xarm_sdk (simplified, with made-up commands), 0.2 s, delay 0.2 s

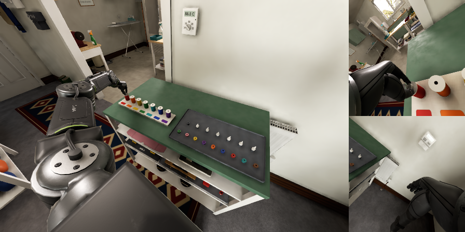R 374 -429 282, 0 0 -100, 100 0 0, 81, tips 13 -10 103, 18 89 104, 3 90 105, -11 90 102, -24 88 86. L 454 754 78, 4 3 -100, -83 -56 -5, 4, tips 11 -27 104, 14 -48 105, 5 -38 53, -9 -36 47, -18 -36 43. Base. Head 38 46. Camera 114 47 559, 55 43 -72, 61 -79 0
right.set_servo_cartesian([374.4, -429.1, 282.3, -179.9, -0.2, 90.0])
right.set_gripper_position(850)
right.move_thumb(12.5, -10.4, 103.3)
right.move_index(17.8, 89.0, 104.3)
right.move_middle(3.3, 89.6, 105.3)
right.move_ring(-10.5, 89.9, 102.2)
right.move_little(-23.7, 87.8, 85.8)
left.set_servo_cartesian([453.9, 754.2, 78.4, -177.4, 0.0, -56.1])
left.set_gripper_position(42)
left.move_thumb(10.9, -26.5, 104.0)
left.move_index(13.5, -48.3, 105.1)
left.move_middle(5.3, -37.9, 52.7)
left.move_ring(-8.7, -36.1, 47.2)
left.move_little(-18.4, -35.6, 42.7)
base.move(0.0, 0.0, 0.0)
head.move(37.8, 45.8)

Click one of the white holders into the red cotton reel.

right.set_servo_cartesian([375.0, -427.8, 282.8, -179.9, -0.1, 90.0])
left.set_servo_cartesian([454.0, 755.6, 71.7, -177.5, 0.1, -56.2])
left.set_gripper_position(0)
left.move_thumb(12.0, -28.6, 103.5)
left.move_index(13.8, -45.9, 104.2)
left.move_ring(-9.0, -35.4, 47.2)
left.move_little(-18.1, -35.6, 42.5)
base.move(0.0, 0.1, 0.0)
head.move(37.7, 45.8)
